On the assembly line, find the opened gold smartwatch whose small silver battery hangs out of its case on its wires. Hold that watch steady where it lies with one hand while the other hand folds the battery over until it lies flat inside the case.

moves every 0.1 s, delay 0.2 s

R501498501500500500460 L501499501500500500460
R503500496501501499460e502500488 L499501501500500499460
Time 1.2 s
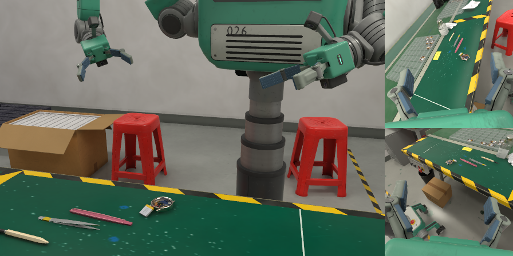C519 R444535473542541419410529468116e437429519 L538530396409534474480519596116e649454404

R505502489504502498460e508500472 L495504500501499498460
R507505479507503497460e513500464 L490508499503498497500
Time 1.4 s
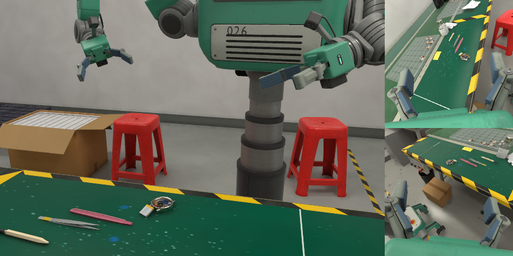C519 R445535471542542419410530469101e437429517 L537531397410535474480519596116e648454404

R509507471510504496460e516499466 L487511499504497496500
R512509464511505495475e519500467 L483514499504497495461
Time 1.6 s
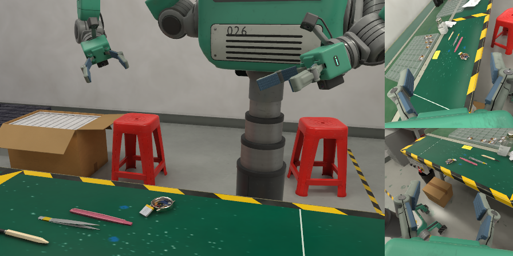C519 R445536468541544420410533472071e440429509 L536532396411537474479518596101e644453403

R514511458511506495500e521502465 L479517500504497495500
R515513453512506495500e522504463 L477519499504497495500
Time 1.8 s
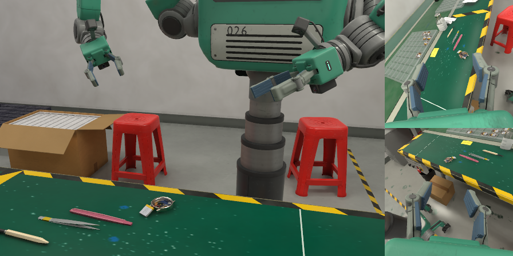C519 R448539460540549423410539478046e443429502 L532536396413541473478515596062e636451403

R516513451512506494500e523505464 L477519498504497494500
R516513452512507494500e524507465 L477519499504497494500
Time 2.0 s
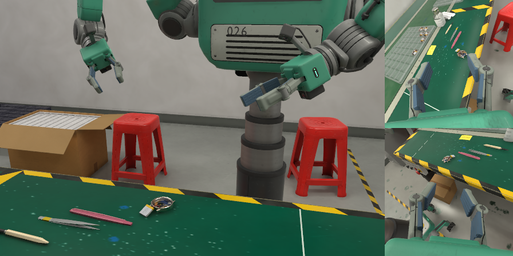C519 R451542450539554426411544485046e448430495 L527540395415545473476513596062e627451402

R516513453512507495500e517508472 L477520500504497495500
R516513452511506495500e514509474 L477520500504497495500
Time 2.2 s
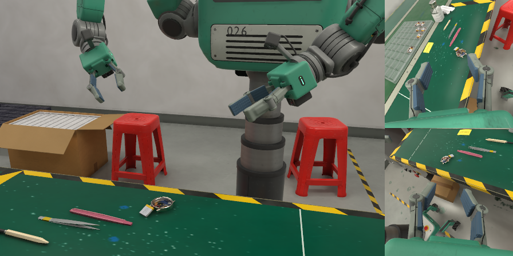C519 R455546437538561430414550496046e453431487 L520546395418551472474511596062e618451402

R515513452511506495500e516512472 L478520499504497494500
R516515453512506495500e518515470 L478520499504497494500
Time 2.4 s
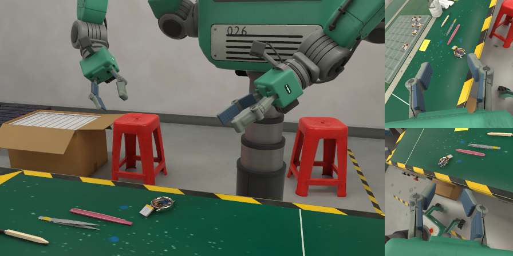C519 R457549429538564433415553501046e456433482 L516549395420553472473509596062e610453402

R516515453512506495500e516518471 L478520498504497495500
R516516453511506494500e515521471 L478521498504497495500
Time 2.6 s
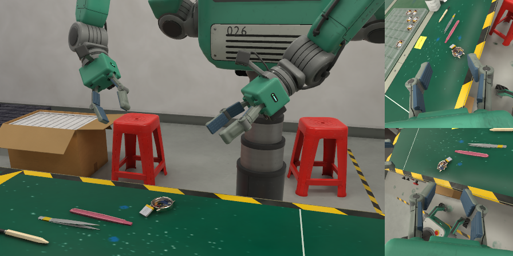C519 R460552419538568437417555510046e460436476 L511554394423558472471508595062e602454403

R516517453511506494500e516524469 L479521498504497494500
R516518454512506495500 L480521498504497494500
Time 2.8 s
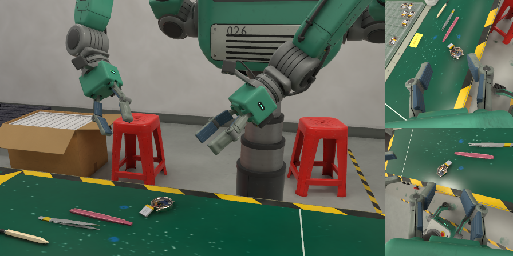C519 R464557406539572443422559520046e463440470 L505560393427563472469505595062e595456404

R516519456512506495500 L480521498504497495500
R515520459511506495500 L482520497504496495500
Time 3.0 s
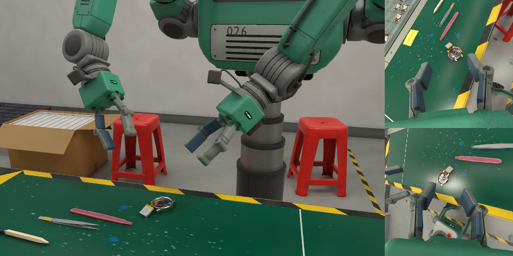C519 R468562396540576448425559529046e467445463 L500565393431567473467504594062e588458406

R513519465511506495500 L485519497504496494500
R511518472511506495500 L488516498503497495500
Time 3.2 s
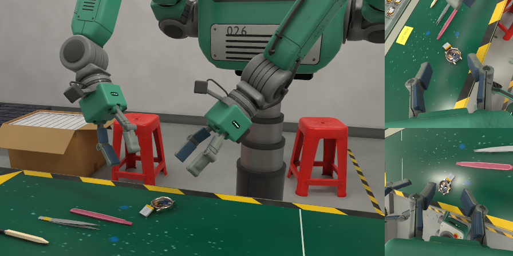C519 R470566388541578453429560537046e470452457 L496570392434570473465502593062e581461408

R510518478510506495500 L490513499503498495500
R508517485508505496500 L493511498503498496500
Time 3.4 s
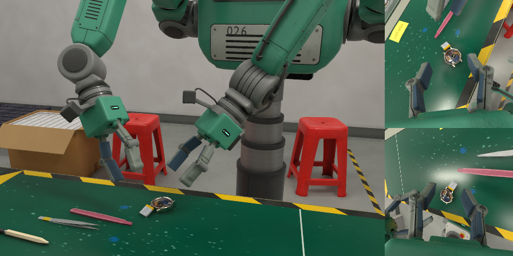C519 R472570383542580457432559543046e474458452 L494573392436573474463502593062e576463410

R506515491506503498500 L495508498502498497500
R504509496504502499500 L498505500501499498500
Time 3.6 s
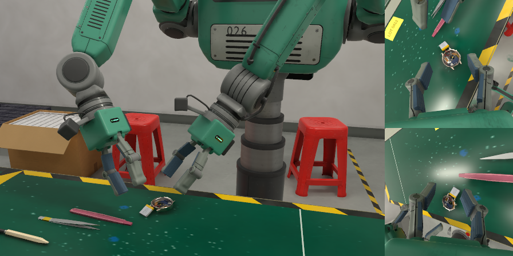C519 R474575379544581462436558550046e476464449 L492576391440576475461500592062e572464412

hold
L501499501
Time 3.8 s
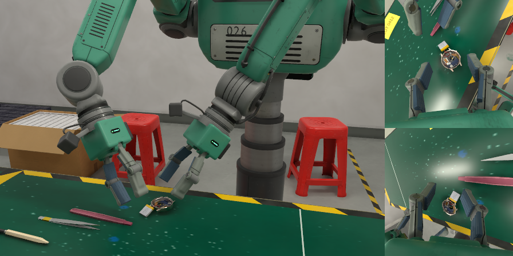C519 R475577378544582464437557553046e477467447 L491577391441577475461500592062e570465413

hold
hold
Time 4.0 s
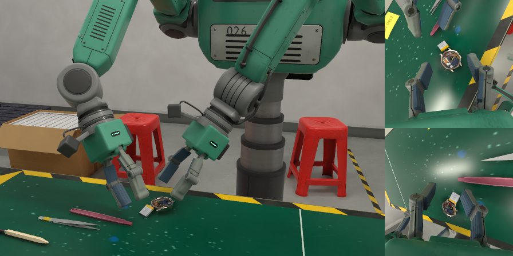C519 R475577379544582463437557553046e477467447 L491577391441577475461500592062e570465413

hold
hold
R502497501 L502497501
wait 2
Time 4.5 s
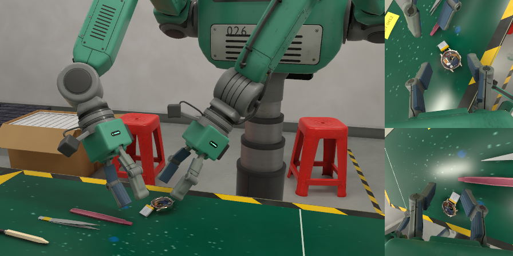C519 R475576379544582463437557553046e477467448 L491577391441577475461500592062e570465414

hold
R502500500500500500460 L498504499500500500491
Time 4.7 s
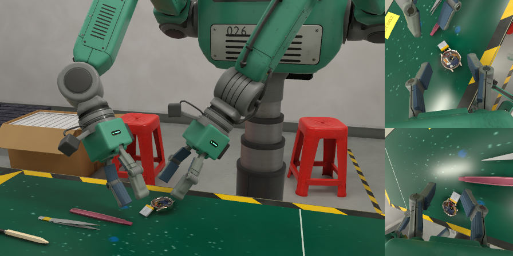C519 R475576379544582463437557553046e477466448 L491577391441577475461500592062e570465414

R503502500500500500460 L494510498
R504505500500500500460 L492513498
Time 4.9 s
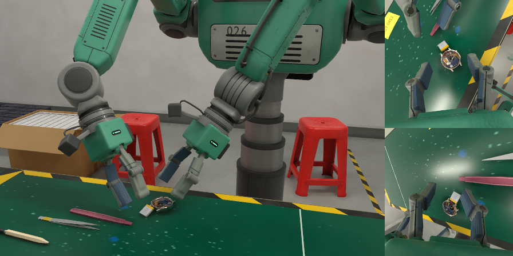C519 R475576379544582463437557553046e477467447 L491577391441577475461500592062e570465413

R503507500500500500460 L494512498
R502509500500500500479 L496509499
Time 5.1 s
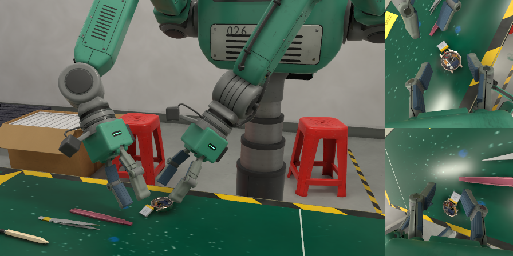C519 R475577378544582463437557553032e477468447 L489580390441577475461500592061e568469413

R502511500 L498506499500499501483
R501509501 L499503500
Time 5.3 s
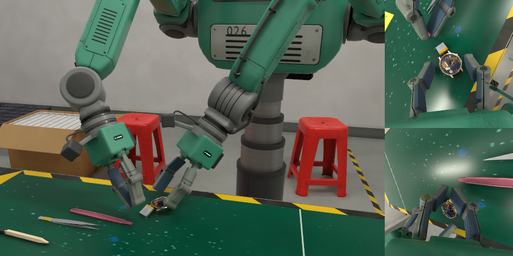C519 R476580378544582463437557553001e477469446 L488583390441577475461500592053e567471413

R501506501499500500500 L501500500501500500500
R501504501
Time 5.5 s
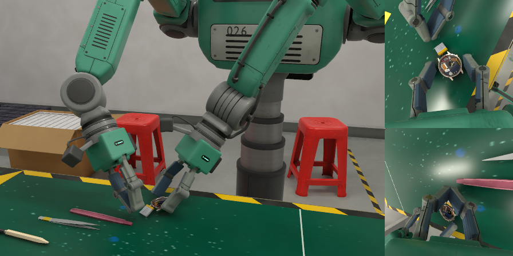C519 R476582378544582464437557553000e476471446 L487584389441576474460500592041e567472412

R501503502
hold
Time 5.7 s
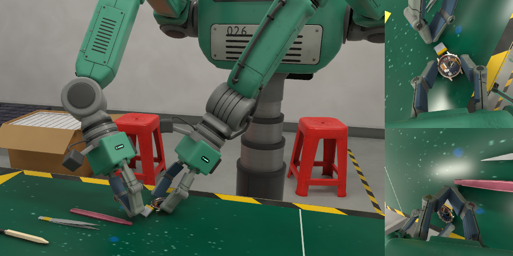C519 R476584378544582463437558552000e475472446 L487584389441577475461500592041e567472412

hold
hold
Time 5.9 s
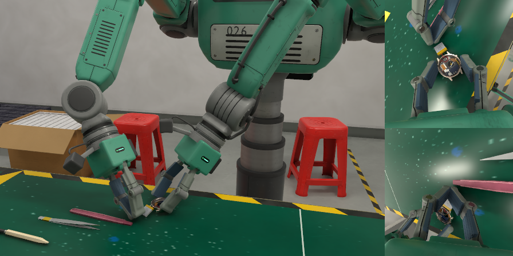C519 R476584379544582463437558552000e475472446 L487584389441577475461500592041e567472412

R502500500
R503501501500501500500 L501500501
R503500502
